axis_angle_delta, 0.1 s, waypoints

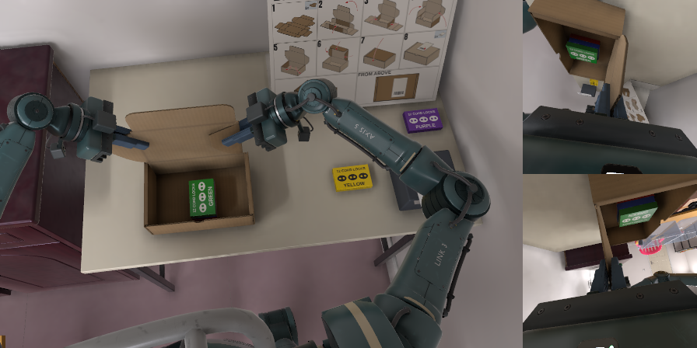R 524 -142 938, 12 83 -54, -99 14 0, 8. L 561 30 951, -13 -69 -71, 98 -19 0, 3. Base. Camera 116 -96 1709, 37 -10 -92, -30 -95 -1

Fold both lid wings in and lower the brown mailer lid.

right position: 0.1 0.2 -0.4; rotation: 0.40 0.18 -0.90 0.3; gripper: 0.8
left position: 0.1 0.2 0.0; rotation: 0.49 0.67 0.56 0.2; gripper: 2.3
base: 0.1 0.0 0.0
